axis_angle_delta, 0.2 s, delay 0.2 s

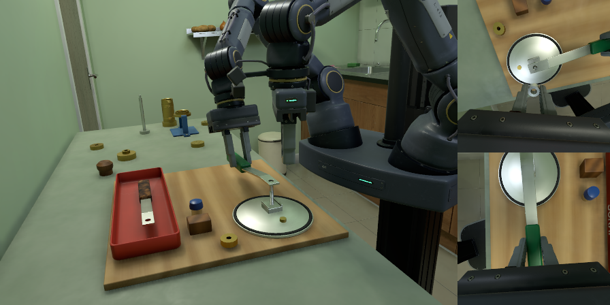R 488 -49 74, 8 33 -94, 97 -25 0, 25. L 503 126 134, 0 0 -100, -60 -80 0, 19. Base. Camera 908 566 332, -51 -80 -30, -83 55 -6

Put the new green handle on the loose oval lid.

right position: 0.0 -0.1 -2.4; gripper: 0.0
left position: 2.2 -1.8 -2.8; rotation: 0.78 -0.60 -0.19 0.4; gripper: 0.0
base: 0.0 0.0 0.0
